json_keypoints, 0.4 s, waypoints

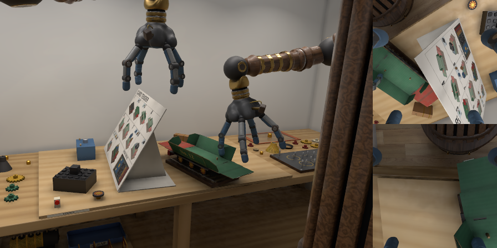R 431 -32 128, -19 -20 -96, 67 69 -28, 195, tips 0 -107 179, 107 0 179, 0 107 179, -107 0 179. L 492 305 348, 0 0 -100, -27 96 0, 174, tips 0 97 179, 97 0 179, 0 -97 179, -97 0 179. Base. Camera -449 611 479, 88 -39 -25, -40 -92 5
{"right": {"points": [454.6, -8.9, 242.9, 358.9, -106.0, 157.2, 503.5, 41.3, 97.9], "thumb": [0.0, -107.2, 178.9], "index": [107.1, 0.2, 179.0], "middle": [0.2, 107.2, 178.6], "ring": [-106.7, -0.1, 178.9]}, "left": {"points": [491.5, 305.2, 468.3, 465.8, 398.4, 348.0, 517.8, 211.6, 348.5], "thumb": [0.0, 96.7, 179.0], "index": [97.0, -0.2, 179.2], "middle": [-0.2, -96.8, 179.1], "ring": [-96.8, -0.3, 179.3]}, "base": [0.0, 0.0, 0.000]}

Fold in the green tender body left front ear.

{"right": {"points": [458.0, -13.6, 242.2, 362.4, -109.9, 155.9, 508.0, 36.0, 97.6], "thumb": [0.0, -107.8, 178.5], "index": [107.2, 0.4, 178.9], "middle": [0.3, 108.3, 178.6], "ring": [-107.0, -0.1, 178.8]}, "left": {"points": [491.9, 305.3, 468.3, 466.9, 399.2, 348.1, 517.6, 211.0, 348.6], "thumb": [0.0, 97.2, 179.2], "index": [97.3, -0.2, 179.2], "middle": [-0.2, -97.2, 179.2], "ring": [-97.5, -0.3, 179.2]}, "base": [0.1, 0.0, 0.000]}
